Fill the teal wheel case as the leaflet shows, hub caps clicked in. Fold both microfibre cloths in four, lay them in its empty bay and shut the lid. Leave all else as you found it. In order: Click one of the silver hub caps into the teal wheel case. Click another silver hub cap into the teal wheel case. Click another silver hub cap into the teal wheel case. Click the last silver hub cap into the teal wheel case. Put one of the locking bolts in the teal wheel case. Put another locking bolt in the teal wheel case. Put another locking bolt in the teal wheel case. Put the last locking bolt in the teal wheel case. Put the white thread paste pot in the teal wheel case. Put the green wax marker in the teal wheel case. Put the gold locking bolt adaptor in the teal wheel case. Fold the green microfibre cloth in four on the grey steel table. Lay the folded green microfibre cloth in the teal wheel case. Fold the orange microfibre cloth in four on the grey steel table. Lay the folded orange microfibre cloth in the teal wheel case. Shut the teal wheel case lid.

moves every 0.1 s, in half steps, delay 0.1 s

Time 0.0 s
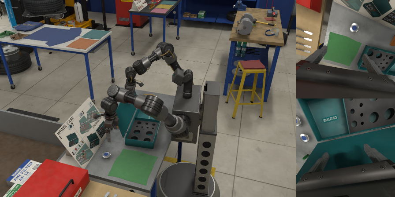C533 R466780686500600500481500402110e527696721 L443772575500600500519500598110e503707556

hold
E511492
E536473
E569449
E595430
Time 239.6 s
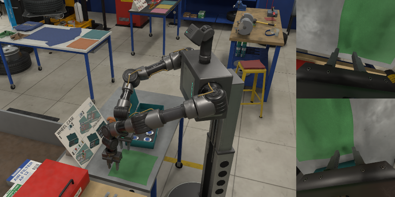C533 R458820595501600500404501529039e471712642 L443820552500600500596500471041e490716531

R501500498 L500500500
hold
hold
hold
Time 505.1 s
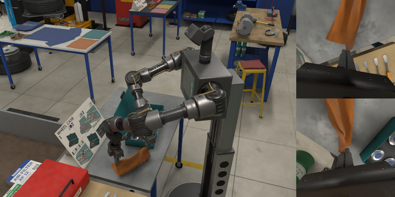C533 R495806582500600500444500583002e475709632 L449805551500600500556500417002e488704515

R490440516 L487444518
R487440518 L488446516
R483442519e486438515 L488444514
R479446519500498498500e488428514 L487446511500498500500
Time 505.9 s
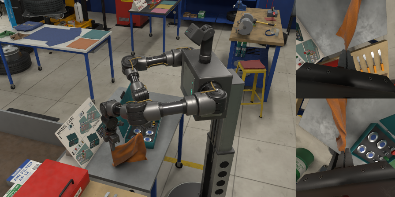C533 R488783590500600500440500580002e469687640 L444783556500600500560500420002e486691518

R455464522500476500500 L489464495500476500500e497460503
R453464523500476500500 L489464495500476500500
R455464522500476500500 L487464493500476500500
R454464522500478500500 L488466491500476500500e500476500
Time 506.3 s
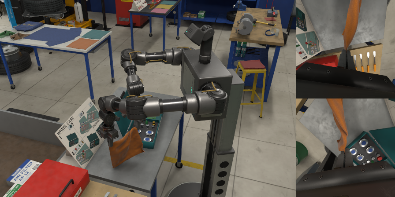C533 R478775594500600500427500569002e468679647 L441775555500600500573500431002e485683519

R454464520500478500500 L486466488500478500500e501468504
R456466520500478500500 L488466491500478500500
R462470520500480500500 L489470493500480500500
R469476517500484500500 L493476494500484500500
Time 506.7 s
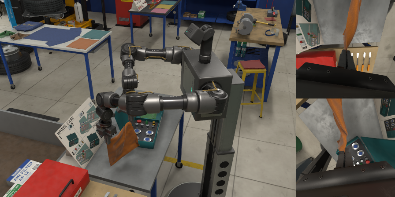C533 R469768598500600500417501556002e468672654 L439768553500600500583500444002e485678519

R479484511502488500500 L495484497500490500500e501484504
R488492505 L497490497500494500500
hold
hold
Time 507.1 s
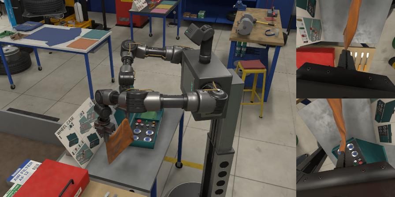C533 R464764601500600500413500548002e468669656 L437764552500600500587500451002e486675520

hold
R500500500
hold
hold
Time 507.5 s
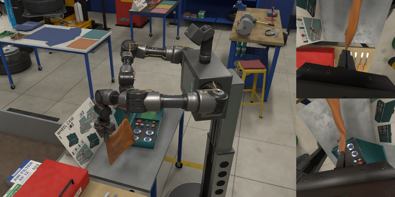C533 R464764601500600500413500549002e468669656 L437764552500600500588500452002e486675519

hold
hold
hold
hold
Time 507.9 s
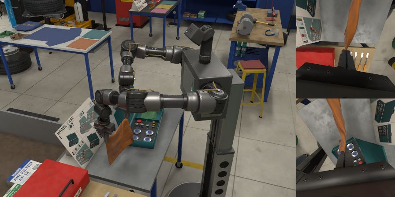C533 R464764601500600500413500549002e468669656 L437764552500600500587500452002e486675519

hold
hold
hold
hold
